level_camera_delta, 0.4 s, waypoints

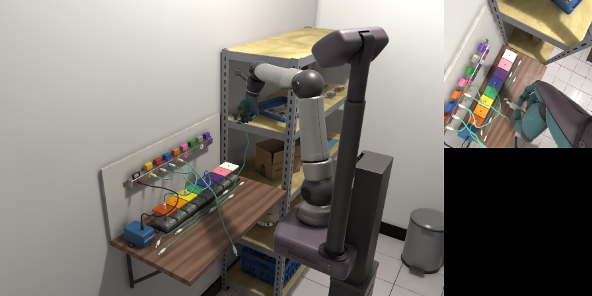R 57 590 1579, -61 68 -41, 39 71 59, 1, tips 18 35 106, 19 56 107, 6 45 62, -10 43 55, -22 42 50. Base. Camera 1854, 0 41 91, 100 0 0

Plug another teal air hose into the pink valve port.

R561427477500500500499t500505498i501494496m500499501r500499500l500500500 B500500500
